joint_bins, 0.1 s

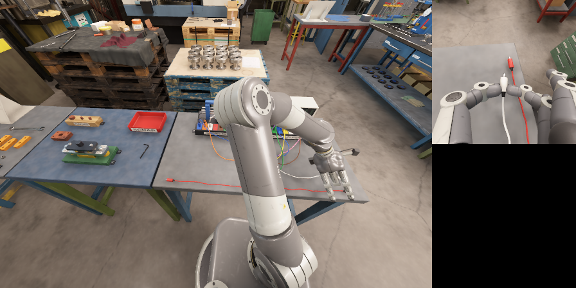R joints -41 43 -76 127 -5 36 148, 397 -325 59, -17 -62 -77, -98 15 9, 7, tips 0 -16 158, 30 95 177, 0 14 160, -30 98 175. Torso joints 673. Base. Camera 16 167 677, 63 9 -77, 14 -99 0

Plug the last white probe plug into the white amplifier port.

128 123 127 124 123 136 127 0 128 128 128 128 128 128 128 128 128 128 128 128 127 128 128 128
